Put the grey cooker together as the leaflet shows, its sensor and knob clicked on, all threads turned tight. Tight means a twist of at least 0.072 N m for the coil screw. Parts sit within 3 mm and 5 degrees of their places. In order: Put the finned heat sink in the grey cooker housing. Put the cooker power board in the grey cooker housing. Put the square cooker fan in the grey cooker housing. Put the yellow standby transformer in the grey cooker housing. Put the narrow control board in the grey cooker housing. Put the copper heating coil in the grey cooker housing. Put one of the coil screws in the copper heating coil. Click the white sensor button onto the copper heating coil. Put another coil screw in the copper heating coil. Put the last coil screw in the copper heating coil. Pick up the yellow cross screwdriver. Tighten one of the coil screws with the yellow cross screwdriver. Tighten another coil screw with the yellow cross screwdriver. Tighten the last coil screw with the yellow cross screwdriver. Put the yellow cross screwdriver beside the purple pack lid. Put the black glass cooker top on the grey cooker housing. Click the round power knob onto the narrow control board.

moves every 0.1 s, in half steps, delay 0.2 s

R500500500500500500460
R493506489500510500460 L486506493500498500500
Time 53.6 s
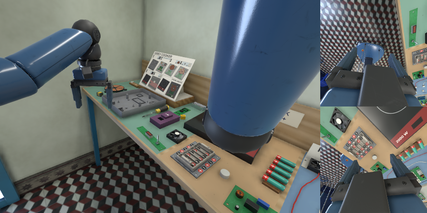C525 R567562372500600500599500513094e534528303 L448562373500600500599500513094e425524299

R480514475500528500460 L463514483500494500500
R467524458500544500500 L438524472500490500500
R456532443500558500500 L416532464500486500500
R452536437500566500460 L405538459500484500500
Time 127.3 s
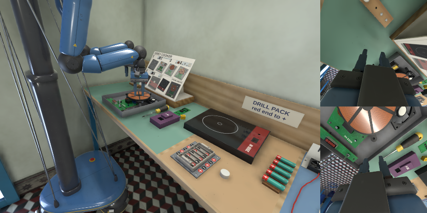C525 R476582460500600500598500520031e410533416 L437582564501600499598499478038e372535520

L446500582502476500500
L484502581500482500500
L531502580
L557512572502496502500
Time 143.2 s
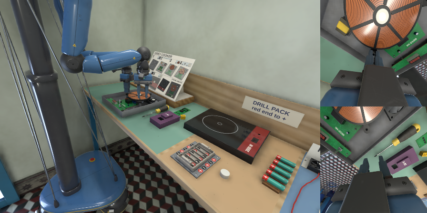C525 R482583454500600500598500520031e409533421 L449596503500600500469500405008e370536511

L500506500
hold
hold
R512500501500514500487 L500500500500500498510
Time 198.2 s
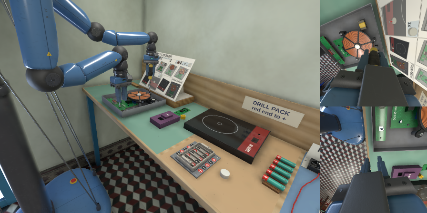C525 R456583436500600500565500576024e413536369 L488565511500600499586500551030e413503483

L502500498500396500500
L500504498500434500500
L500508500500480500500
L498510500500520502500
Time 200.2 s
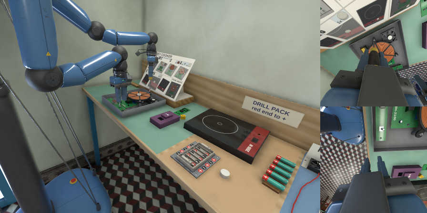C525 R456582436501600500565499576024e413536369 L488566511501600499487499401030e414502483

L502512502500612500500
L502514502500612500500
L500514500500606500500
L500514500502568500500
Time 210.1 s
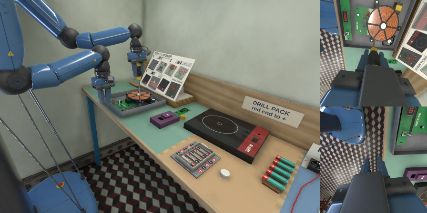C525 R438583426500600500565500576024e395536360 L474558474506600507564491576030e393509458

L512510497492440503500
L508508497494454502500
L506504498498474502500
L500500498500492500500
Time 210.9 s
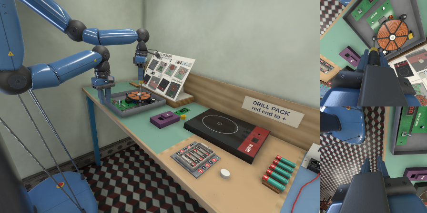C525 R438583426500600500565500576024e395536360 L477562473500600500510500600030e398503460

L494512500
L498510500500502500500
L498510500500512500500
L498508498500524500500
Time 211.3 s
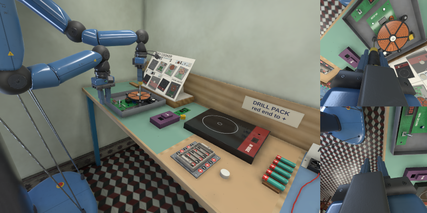C525 R438583426500600500565500576024e395536360 L476564473500600500510500600030e397504460

L498508498500542500500
L498510498500560500500
L500512500498586502500
L498512500498608502500
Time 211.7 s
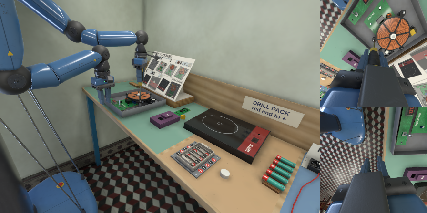C525 R438583426501600500565499576024e395536360 L476565472500600501533499594030e397504460

L496512500498616500500
L496512500498618500500
L498512500498618502500
L498512500498618502500
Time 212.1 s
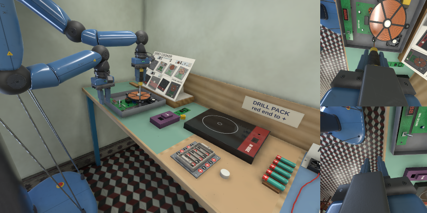C525 R438583426501600500565499576024e395536360 L476565472500600500591500543030e397505460

L496512500498618500500
L496510500498618500500
L498510500498618502500
L498510500498618502500
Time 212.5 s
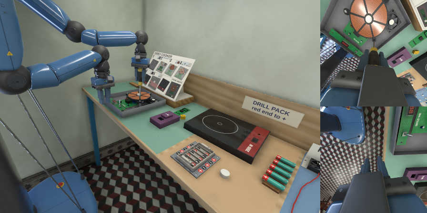C525 R438583426501600500565499576024e395536360 L475565473500600500585500447030e397505460

L498510500498620502500
L498510500498620502500
L498510500498618502500
L496510502498618500500
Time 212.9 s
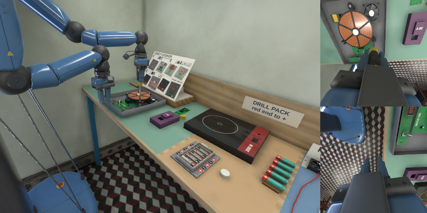C525 R438583426501600500565499576024e395536360 L476565473500600500523500403030e397505460

L498510500498618502500
L498510498500618502500
L498510498500618502500
L498510500498618502500
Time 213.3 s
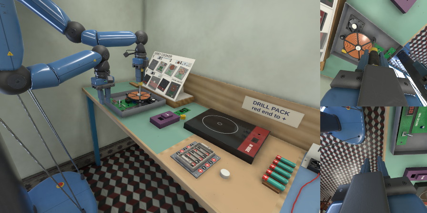C525 R438583426501600500565499576024e395536360 L476565473500600500439500421030e397505460

L498510502498618502500
L498510498500618502500
L500510498500618502500
L500510498500612502500
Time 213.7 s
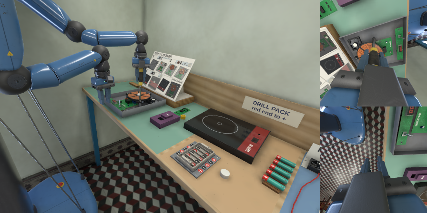C525 R438583426501600500565499576024e395536360 L476565473500600500400500508030e397504460

L496510502498570500500
L496510502
L500510500500504502500
hold
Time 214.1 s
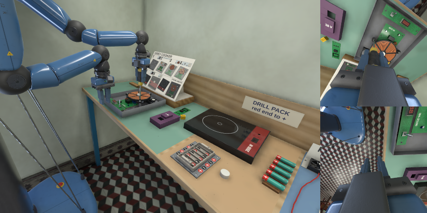C525 R438583426500600500565499576024e395536360 L476565473501600500418501557030e397505460

hold
L498510500
L498508500
L498500500
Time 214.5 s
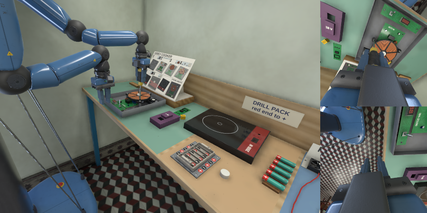C525 R438583426501600500565499576024e395536360 L476565473500600500418500558030e398504460

L496492500500492500500
L496490500500454500500
L496492502500410500500
L498496502500392500500
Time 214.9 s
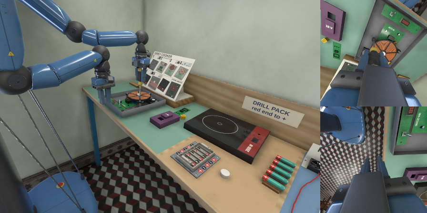C525 R438583426500600500565500576024e395536360 L476564473500600500410500545030e397505460

L498498500500388500500
L498500500500388500500
L498500502500388500500
L498500502500388500500
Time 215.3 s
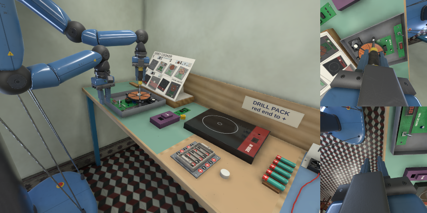C525 R438583426500600500565500576024e395536360 L475564473500600500411500454030e397505460

L498498500500386500500
L498498498500386500500
L498500498500388500500
L498500498500388500500
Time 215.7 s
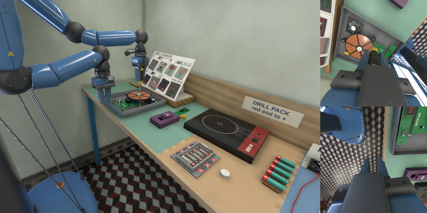C525 R438583426500600500565500576024e395536360 L475564473500600500477500403030e396505460

L500498498500388500500
L500498498500388500500
L500498498500388500500
L500500498500386500500
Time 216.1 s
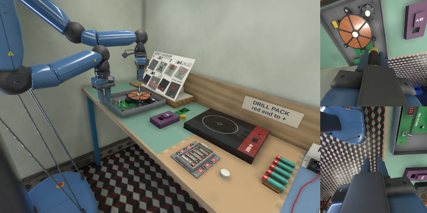C525 R438583426500600500565500576024e395536360 L475564473500600500558500419030e396505460

L500500498500386500500
L500498496502388500500
L502498496502388500500
L502498500500386500500
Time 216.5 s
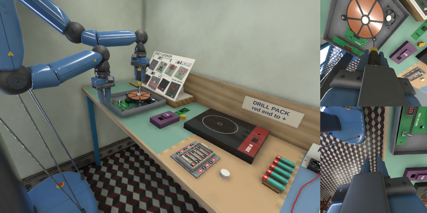C525 R438583426500600500565500576024e395536360 L475564472500600500598500480030e396505460

L502500500500388500500
L502500502500388500500
L502500502500396500500
L500502500500434500500
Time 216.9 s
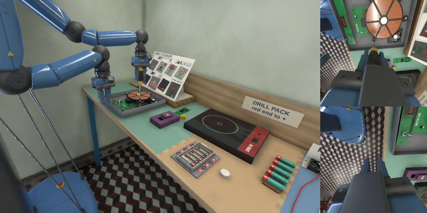C525 R438583426500600500565500576024e395536360 L476564473500600500573501569030e397505460

L498508500500480500500
L498510500500520500500
L498508498500548500500
L496506498500580500500
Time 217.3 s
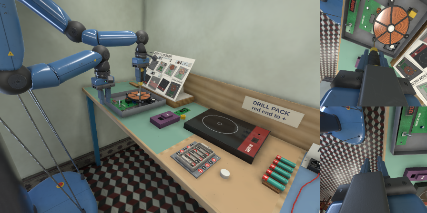C525 R438583426500600500565500576024e395536360 L476565473500600500564500577030e397504460

L496506498500606500500
L498506500498618502500
L498506500498620502500
L498506500498620502500
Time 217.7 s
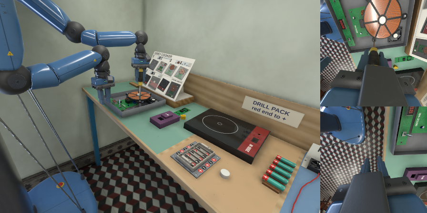C525 R438583426500600500565499576024e395536360 L476565473500600500600500505030e397505460

L496506502498620500500
L496506502498620500500
L498506498500620502500
L498506500500622502500
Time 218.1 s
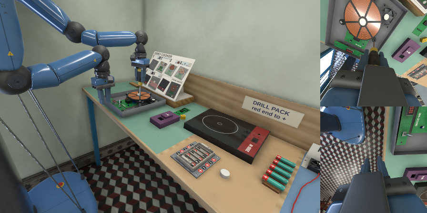C525 R438583426500600500565499576024e395536360 L475565473501600500566500425030e396505460

L498506502498622502500
L498506502498620502500
L498508500500620502500
L498508500500620502500
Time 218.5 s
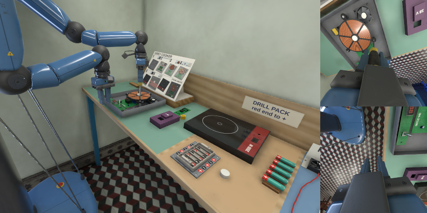C525 R438583426500600500565499576024e395536360 L476565473500600500493500400030e397505460

L498508500500620502500
L498508498500620502500
L498508498500620502500
L500508502498622502500
